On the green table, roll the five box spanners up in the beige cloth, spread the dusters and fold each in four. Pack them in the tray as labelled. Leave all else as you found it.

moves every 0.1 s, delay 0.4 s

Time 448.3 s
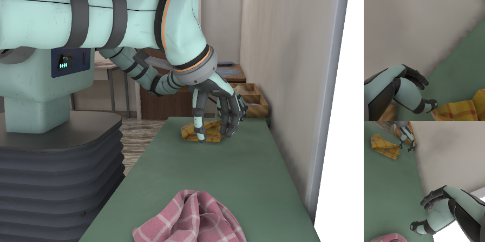C517 R511537360499600500580501560039t513514605i518565605m504565605e436490301 L537559456521598497404521516033t512484604i518438605m503438605e472544524

L499494499500502501500
L500489498500504502500
L500487498500505502500e510489503
L499487498500506502500e510488504
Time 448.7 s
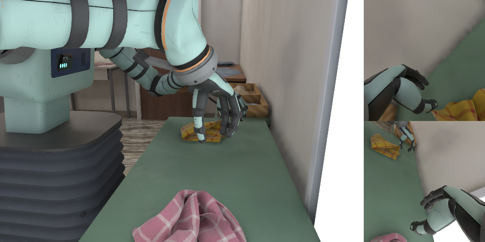C517 R511537360499600500580501560039t513514605i518565605m504565605e436490301 L537559456521598497404521516033t512484604i518438605m503438605e472544524

L497490501501510502500e505489508
L495494503501514502500t500501500m500499500
L494496505501516502500
L493496505501516502500
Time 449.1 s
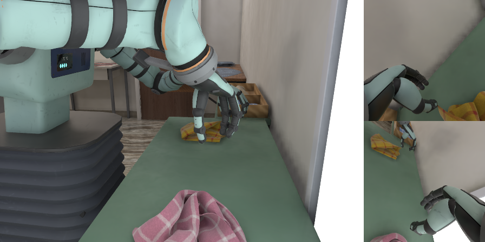C517 R511537360499600500580501560039t513514605i518565605m504565605e436490301 L537555454518598496404518523033t512484604i518438605m503438605e476540526

L493496505501516502500
L494496504502516502500i500499500
L494497504501516502500
L493497504501516502500
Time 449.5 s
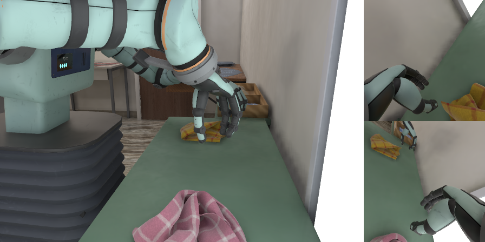C517 R511537360499600500580501560039t513514605i518565605m504565605e436490301 L534553456513599494413514548034t512484604i518438605m503437605e475534532

L493496504501516502500
L494496505501516502500
L493497504502516502500
L493497504502516502500
